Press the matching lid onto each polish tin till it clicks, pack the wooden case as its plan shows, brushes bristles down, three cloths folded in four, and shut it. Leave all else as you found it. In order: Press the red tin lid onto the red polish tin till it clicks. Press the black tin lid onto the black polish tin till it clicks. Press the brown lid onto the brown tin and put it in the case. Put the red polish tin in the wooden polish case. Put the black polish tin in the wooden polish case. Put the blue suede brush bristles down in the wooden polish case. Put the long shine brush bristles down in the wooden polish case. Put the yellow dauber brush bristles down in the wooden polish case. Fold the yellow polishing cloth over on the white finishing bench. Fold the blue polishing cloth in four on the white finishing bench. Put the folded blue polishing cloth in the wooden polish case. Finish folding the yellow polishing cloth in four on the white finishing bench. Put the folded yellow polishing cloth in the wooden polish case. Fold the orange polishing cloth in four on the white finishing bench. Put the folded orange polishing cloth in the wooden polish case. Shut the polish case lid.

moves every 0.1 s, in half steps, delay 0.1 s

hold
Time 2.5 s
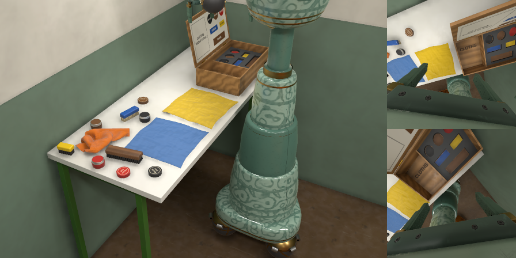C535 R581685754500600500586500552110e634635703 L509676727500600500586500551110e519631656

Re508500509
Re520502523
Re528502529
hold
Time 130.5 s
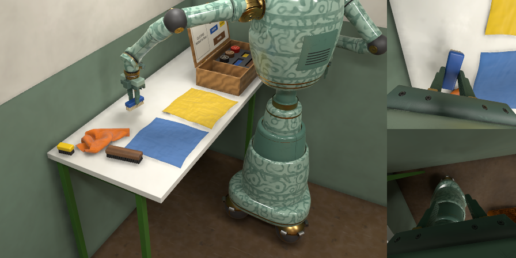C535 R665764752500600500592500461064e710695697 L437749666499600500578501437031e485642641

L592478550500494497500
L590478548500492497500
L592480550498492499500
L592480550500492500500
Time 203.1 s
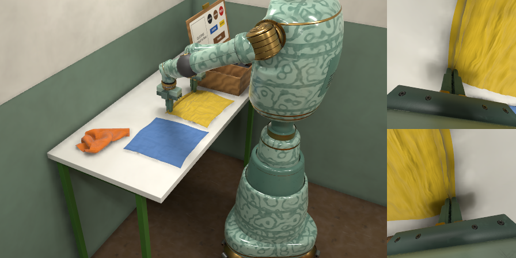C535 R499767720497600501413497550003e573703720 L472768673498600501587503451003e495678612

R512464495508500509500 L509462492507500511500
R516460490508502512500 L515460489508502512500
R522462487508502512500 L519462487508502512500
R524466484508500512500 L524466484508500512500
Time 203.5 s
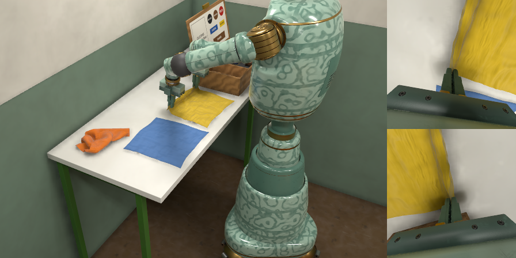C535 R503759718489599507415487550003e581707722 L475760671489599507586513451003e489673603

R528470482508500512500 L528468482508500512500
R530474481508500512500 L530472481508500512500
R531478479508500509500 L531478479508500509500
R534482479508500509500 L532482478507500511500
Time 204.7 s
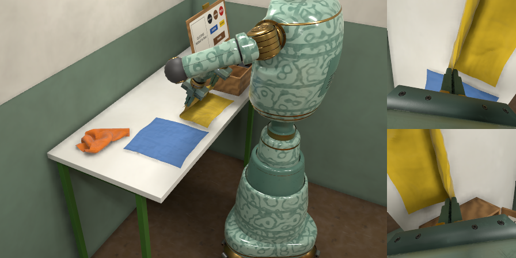C535 R524752703465591523422458546003e607716722 L496752657465591523579542455003e487672585

R534512476508500509500 L534512476507500511500
R535514477508500512500 L532516478508500512500
R534518479508500512500 L531520479508500512500
R531524479508500512500 L531522479508500512500
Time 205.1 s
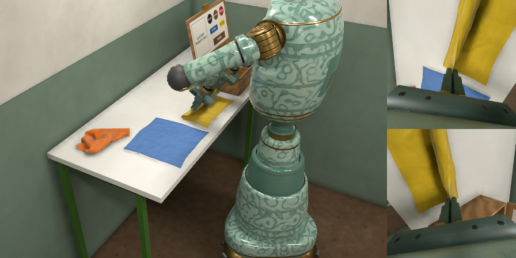C535 R531755699458586528426449544003e615717721 L503755652457586527575551458003e490678582

R527528481508500512500 L528526482508500512500
R524532484507500511500 L524532484507502511500
R519534490505502507500 L519534487503502508500
R512532492 L512532492
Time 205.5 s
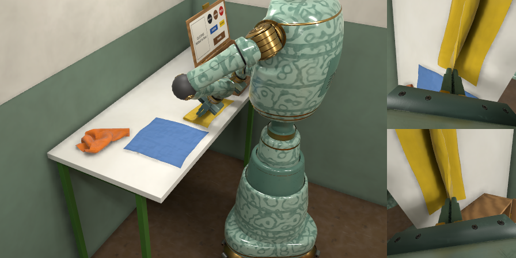C535 R535761696452582532429443542003e621717721 L507761650452582531571557459003e494686580

R508524494500500500500 L507524495e508510506
R504514498 L503514497e502502507
R503506500 L501506498
hold
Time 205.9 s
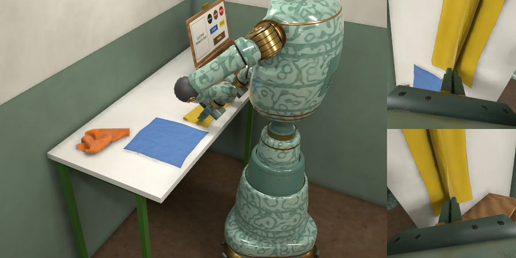C535 R536764696452582532429443542003e621717721 L508765649452582531571557459003e495687581

R500500500
hold
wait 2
R500498500500500500515 L500498500500500500515
hold
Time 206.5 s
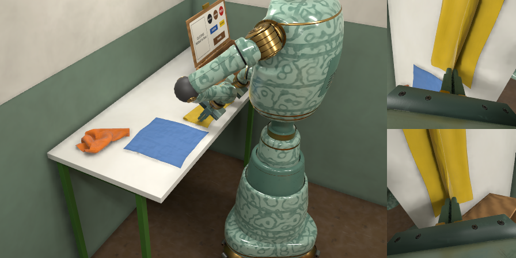C535 R536765696452582531429443542008e621717721 L508765649452582531571557459017e495687581

R500496500 L500496500
hold
hold
hold
R501500498498500499500 L500500500500498497500
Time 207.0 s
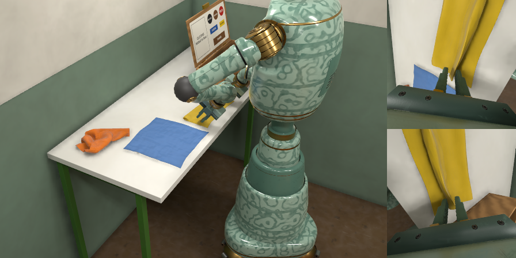C535 R536764696452582531429443542018e621717721 L508764649452582531571557459018e494687581

R501500498497500495505 L500500500497498495505
R500500500492500491500 L499500502493500489500
R499500502489500485505 L499500502489500485505
R500500500486500480500e482500503 L499502502486500480500
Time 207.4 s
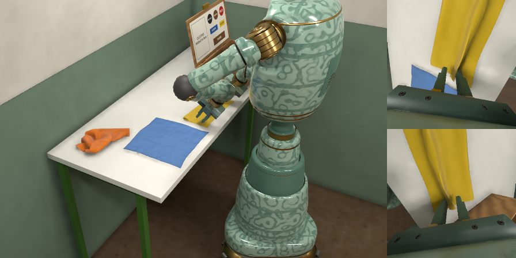C535 R536764696458587527426450545028e620717721 L508764649458587527575550457028e493685582

R500500500483500477505 L499502502483500477504
R499500502483500477500 L500502500484500476500
R500502500483498477503 L500500500484498476504
R501502498483498477500 L500500500484498476500
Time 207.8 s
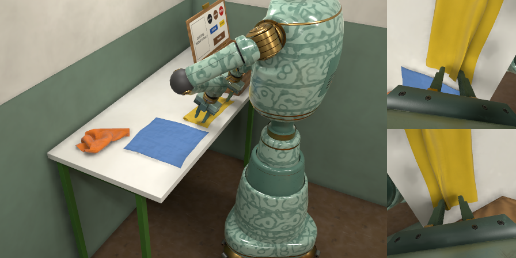C535 R536765696473595516419468549036e615717721 L508765649473595516582532453036e490680585

R501502498484500476500 L500502500484500476500
R500506500485500474500 L497508500484500476500
R500510500487500476500 L499510502487500476500
R500510500488500477500 L502510501488500477500
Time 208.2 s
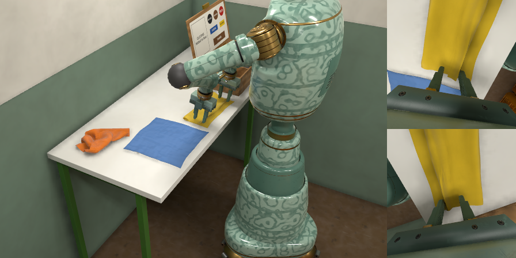C535 R536766696492600504415491551036e609717719 L507767649492600504586509451036e489676588

R505508497488500480500 L504508498488500480500
R512504492492500488500 L511504493493500486500
R519502490 L518502489
R523500488 L523500485500500500500
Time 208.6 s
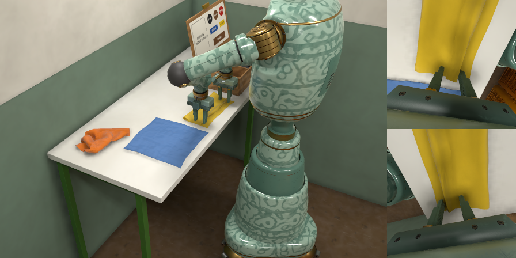C535 R539767694500600500414500552036e607717718 L510768648500600500587500450036e489676589

R522500490 L521500484e498498499
R519500490 L518500489
R516500490 L515498492
R511498493 L512498492
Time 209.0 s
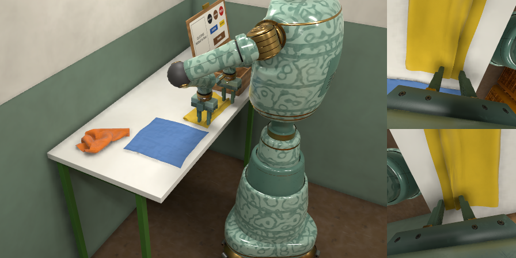C535 R543767692500600500414500552036e611718718 L514767646500600500587500450036e488676588

R507500495 L508500494
R504500498
hold
hold
R501500498
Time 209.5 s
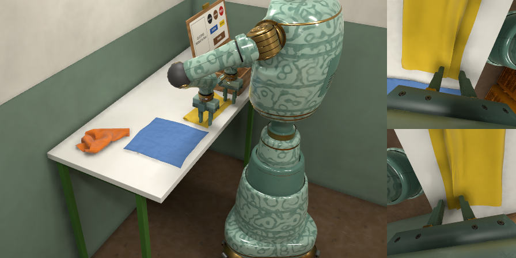C535 R543767692500600500414500552036e611718718 L514768645500600500587500450036e489676588

L500500500
R501502498
R500502500 L500502500
R500502500
L500502500
hold
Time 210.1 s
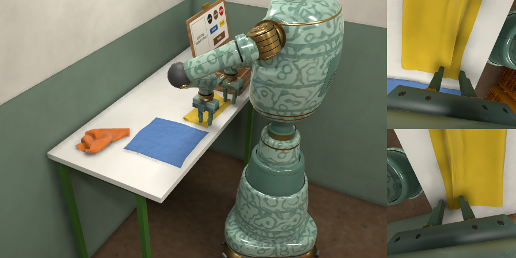C535 R543768692500600500414500552036e611718718 L514768645500600500587500450036e489677588

R500500500
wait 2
R501500498 L503500500
R504500498 L504500498
R508502497 L508502497
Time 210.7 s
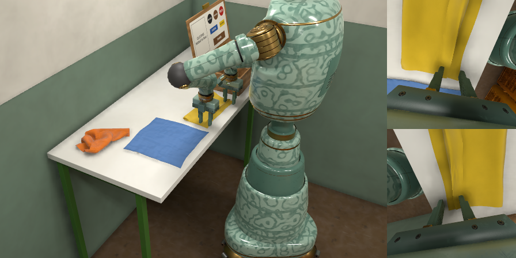C535 R543768692500600500414500552036e612718717 L514768645500600500587500450036e489677588

R510502495 L510502495
R510502495 L510502495
R508502497 L510502495
R508502497 L510502495
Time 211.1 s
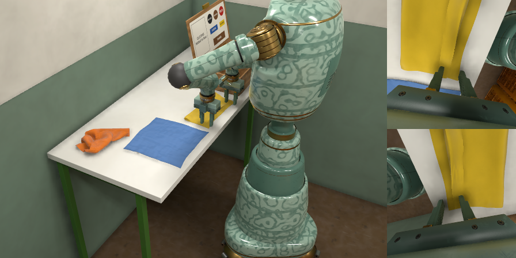C535 R545768691500600500414500552036e613718717 L516768644500600500587501450036e489677588

R510502495 L511500493
R511500493 L509500492
R511502493 L508502494
R510502495 L508502497
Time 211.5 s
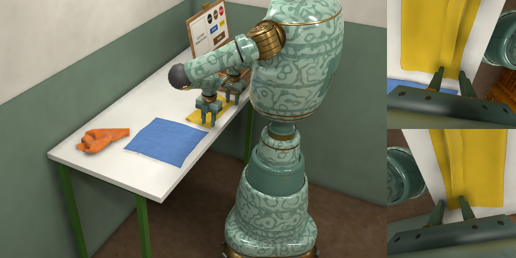C535 R547768690499600500414500552036e615718717 L518768643500600500587501450036e489678587

L507502498
hold
hold
hold
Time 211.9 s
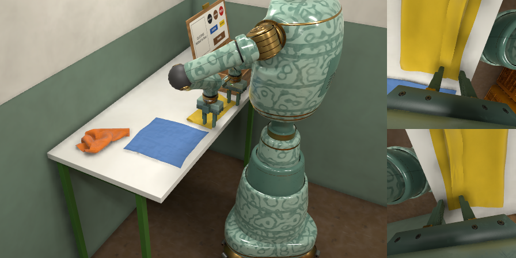C535 R548768689499600500414500552036e615718717 L518768643499600500587501450036e489678587

R501498498 L501498498
R501492498 L501492498
R500482500 L500482500
R499474502501500498500 L499474502498500499500
R495468503 L497468503
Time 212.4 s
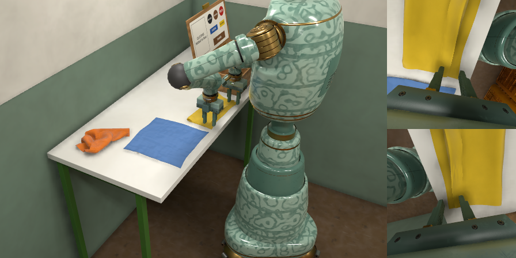C535 R548764690500600500414500552036e615718717 L518765643500600500587500450036e488676587

R489468507 L489466507
R480472512 L482470511
R474478515 L474476515
R473482516 L474482515
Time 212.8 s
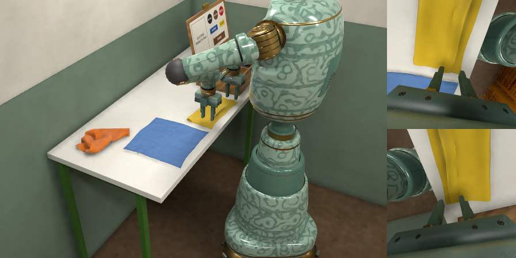C535 R543759692500600500414500552036e611718717 L514759645500600500587500450036e487672587

R478486513 L477486512
R484490510 L484490510
R490494505 L489494507
hold
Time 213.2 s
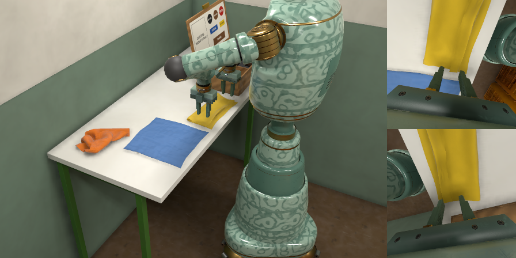C535 R540757694500600500414500552036e607717718 L511757647500600499587499450036e486670588

R499498502
hold
hold
R497500503 L497500503500502500500
R495502506 L493502505
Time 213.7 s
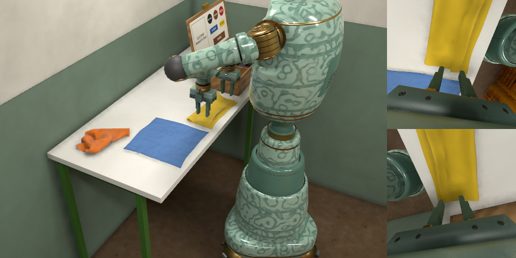C535 R540757694500600500414500552036e607717718 L511757647500600499587500450036e486670588

R487504512500502500500 L485504511500502500500
R480508517 L480506517500502500500
R473510522 L474508525500504500500
R471512525499502502500 L471512525503504500500
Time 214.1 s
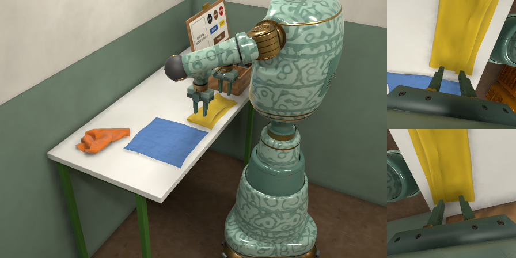C535 R535759698501600500415500552036e604717719 L506759652500600499585499448036e486670590

R472516523 L471518522503504500500
R476520519 L476522519
R484524513 L487526512
R495528506 L493528505
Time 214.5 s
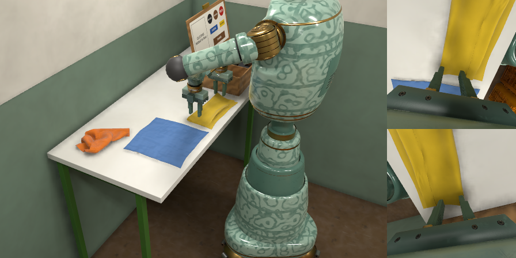C535 R531764702500600500415500553036e601716720 L502764655501600500585499447036e487673593

R500522500 L499524502
R501514498 L500514500
L501506498
hold
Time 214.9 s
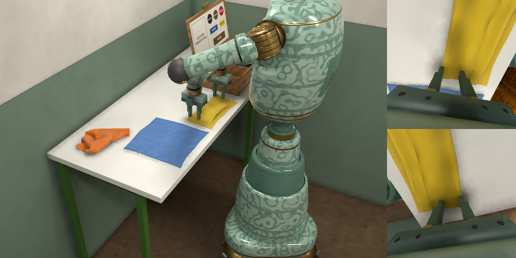C535 R531766702500600500415500553036e601716720 L502767655501600500585500447036e488675594

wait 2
R502502501 L500500500
R502504501 L500502500
L500504500
R501502498 L500506500
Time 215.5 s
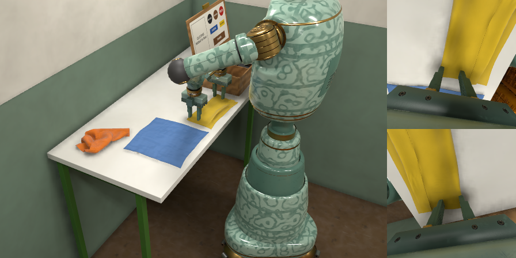C535 R531767702500600500415500553036e601716720 L502767655501600500585500447036e489676594

R501502498 L500506500
R501504498 L500504500
R500506500 L502504501
R500506500 L503504500
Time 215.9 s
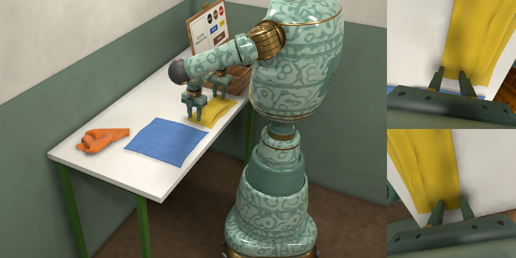C535 R531768702500600500415500553036e601716720 L502769655501600500585500447036e489676594

L501504498
hold
hold
R500500500500500500495 L501504498499500502495
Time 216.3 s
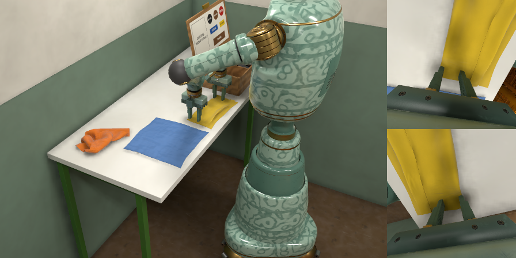C535 R531768702500600500415500553036e601716720 L502769655500600501585500447036e489676594

R500502500
R500504500
R500506500 L500504500
R501506498500500500496 L500504500501502498496
